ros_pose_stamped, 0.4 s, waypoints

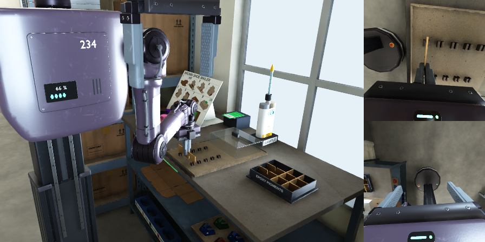R 443 27 540, 0 0 -100, 0 -100 0, 110. L -92 531 52, 0 0 -100, 18 98 0, 2. Base. Camera 730 -206 608, -71 61 -35, 65 76 1
right_pose: {position: {x: 0.4427, y: 0.0273, z: 0.5404}, orientation: {x: 1.000, y: 0.000, z: -0.001, w: 0.001}}
right_gripper: {position: 0.1100}
left_pose: {position: {x: -0.0917, y: 0.5314, z: 0.0523}, orientation: {x: 0.089, y: 0.996, z: 0.002, w: 0.001}}
left_gripper: {position: 0.0022}
base: {forward: 0.0000, left: 0.0000, turn_left: 0.000}

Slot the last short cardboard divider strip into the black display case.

right_pose: {position: {x: 0.4428, y: 0.0270, z: 0.5403}, orientation: {x: 1.000, y: 0.000, z: 0.000, w: 0.001}}
left_pose: {position: {x: -0.0660, y: 0.5463, z: 0.0778}, orientation: {x: 0.164, y: 0.986, z: 0.000, w: 0.000}}
left_gripper: {position: 0.0002}
base: {forward: -0.0002, left: 0.0002, turn_left: 0.001}
